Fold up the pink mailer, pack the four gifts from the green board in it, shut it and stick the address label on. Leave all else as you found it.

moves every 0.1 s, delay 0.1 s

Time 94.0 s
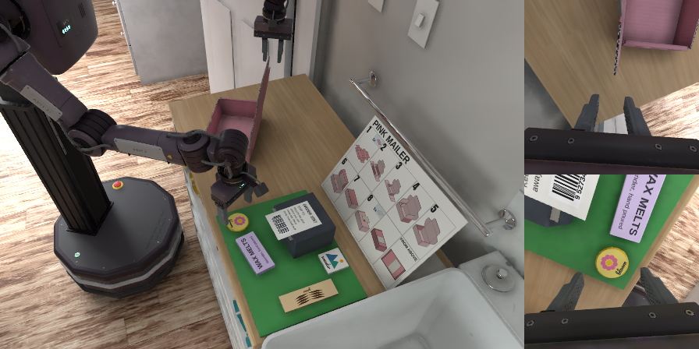C547 R483708409500600500438500422079e397664436 L506678537498600495401498516034e444591575

hold
hold
hold
R499500500
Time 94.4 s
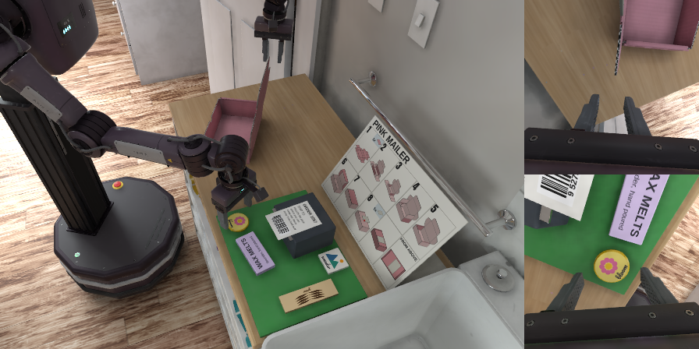C547 R483710409500600500438500422079e396665436 L506679537497600495401498516034e444591575

hold
hold
Re506493496
hold
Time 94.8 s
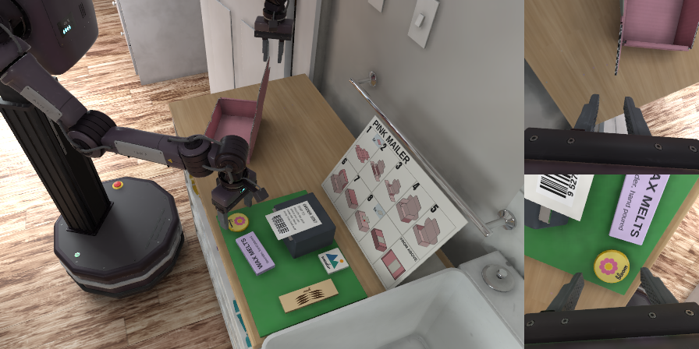C547 R483710409500600500438500422079e396665436 L507679536497600495401498516034e444591575

Re509490493
R499499501500500500500e511488491
Re511487490
Re511486489
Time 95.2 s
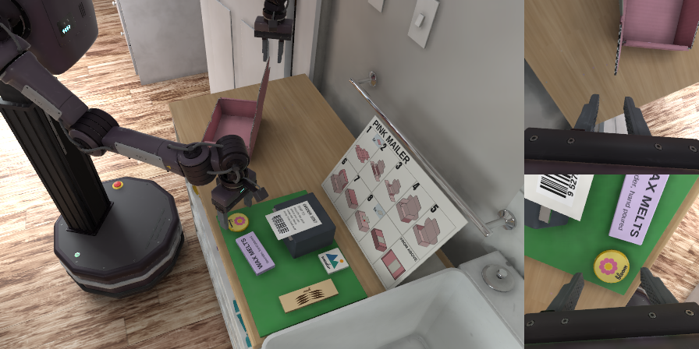C547 R483710409500600500437500422079e399662434 L507679536497600495401498516034e444591575

Re511485487
Re511483486
Re510481484
Re510480482
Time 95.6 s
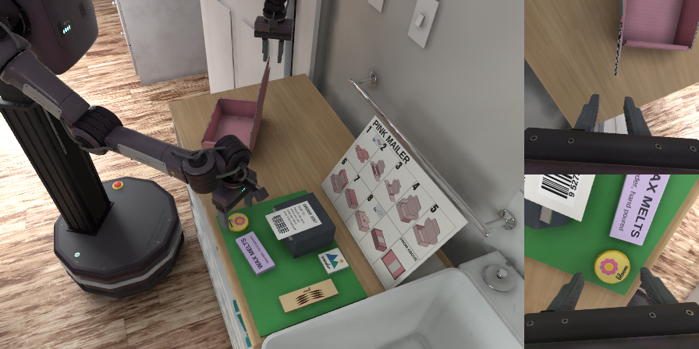C547 R483710409500600500437500422079e403657430 L507679536497600495401498516034e444591575

Re509479481
Re508479482
Re507479483
Re506481486
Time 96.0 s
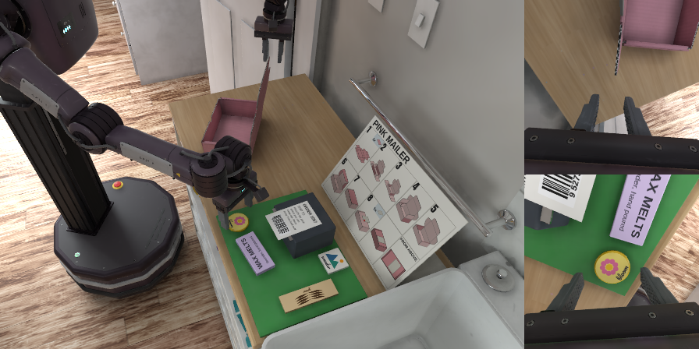C547 R483710409500600500438500422079e406649423 L507679536497600495401498516034e444591575

hold
hold
hold
R499507500
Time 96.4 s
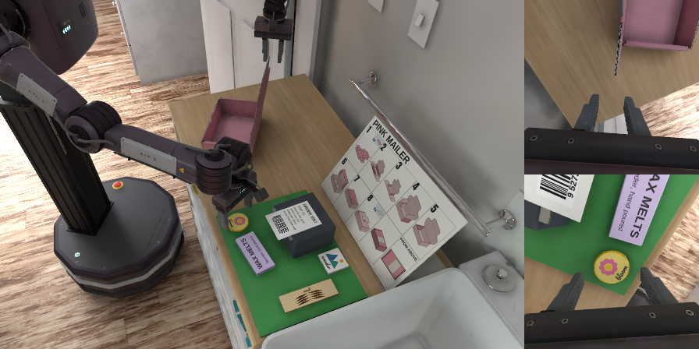C547 R483710409500600500437500422079e407644420 L507679536497600495401498516034e444591575

R499515499
R498516499
R498512500
R498506501
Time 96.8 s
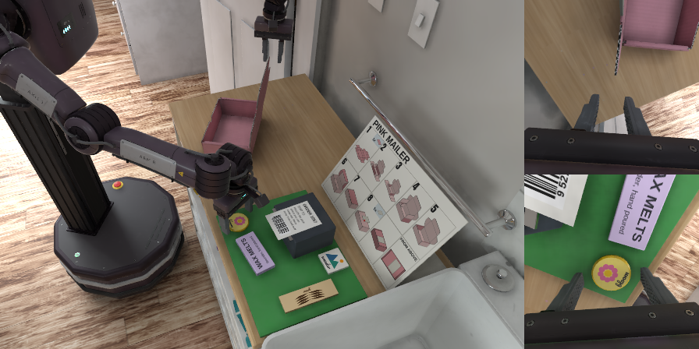C547 R483715408500600500437500422079e406646419 L507679536497600495401498516034e444591575

hold
hold
hold
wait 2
R497498502
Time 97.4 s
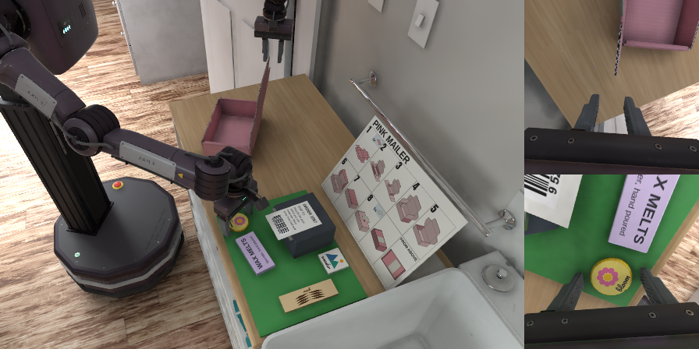C547 R483717408500600500438500422079e406647419 L507679536497600495401498516034e444591575

hold
R498498502
hold
hold
hold
